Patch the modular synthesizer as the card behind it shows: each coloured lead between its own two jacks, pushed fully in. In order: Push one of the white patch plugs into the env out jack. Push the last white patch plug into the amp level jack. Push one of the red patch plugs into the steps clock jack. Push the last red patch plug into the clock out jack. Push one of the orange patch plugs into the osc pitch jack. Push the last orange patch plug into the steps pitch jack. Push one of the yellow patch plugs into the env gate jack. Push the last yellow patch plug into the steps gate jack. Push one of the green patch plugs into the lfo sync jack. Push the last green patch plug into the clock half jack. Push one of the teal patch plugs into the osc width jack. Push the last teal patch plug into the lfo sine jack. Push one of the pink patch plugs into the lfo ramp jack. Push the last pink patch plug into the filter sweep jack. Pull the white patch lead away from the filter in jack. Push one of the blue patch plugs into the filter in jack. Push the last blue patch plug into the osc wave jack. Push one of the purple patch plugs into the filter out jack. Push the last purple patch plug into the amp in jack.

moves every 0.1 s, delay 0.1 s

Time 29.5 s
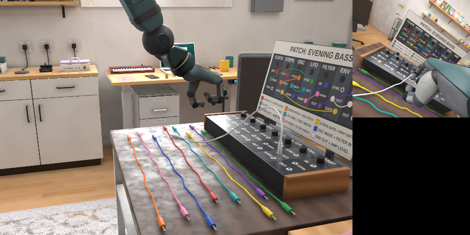C516 R521560477509598517597488521007t518531606i518564608m506543574e443442439

R483509531490484502500
R482511531490484502500
R481516532491484501500
R481522533492484501500
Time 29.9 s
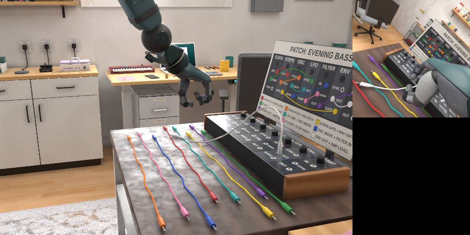C516 R514563489504600504590495544007t518531606i518564608m506543574e441443446

R482530530495487500500
R485533525497491500500
R488531519499495500500
R491526513500497500500
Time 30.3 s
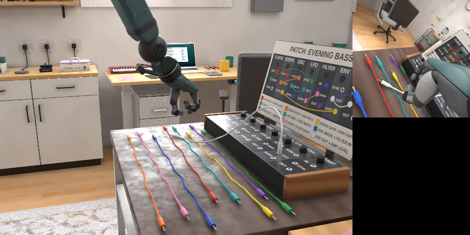C516 R507574500503600496580500561007t518531606i518564608m506543574e443450454

R494519509500498500500
R496513506
R498507504
R499504502
